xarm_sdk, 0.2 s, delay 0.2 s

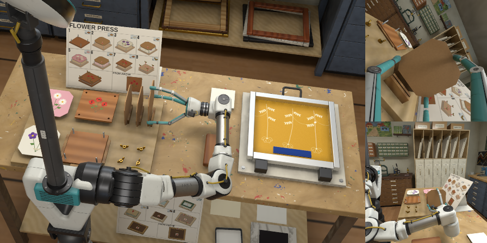R 581 -206 130, 0 100 0, 87 0 50, 160, tips 0 -85 201, 77 44 200, -74 43 201. Base. Camera -742 -410 1695, 62 3 -78, 12 -99 6
arm.set_servo_cartesian([581.5, -206.0, 130.1, 90.5, -60.1, 179.7])
arm.set_gripper_position(776)
arm.move_thumb(0.0, -84.8, 200.6)
arm.move_index(76.7, 44.4, 200.1)
arm.move_middle(-73.9, 42.5, 201.0)
base.move(0.0, 0.0, 0.0)

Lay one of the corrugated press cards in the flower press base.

arm.set_servo_cartesian([559.2, -187.3, 195.1, 113.5, -57.9, 159.9])
arm.set_gripper_position(703)
arm.move_thumb(0.0, -69.7, 203.3)
arm.move_index(52.7, 29.4, 205.1)
arm.move_middle(-50.9, 33.5, 205.0)
base.move(0.0, -0.2, 0.0)
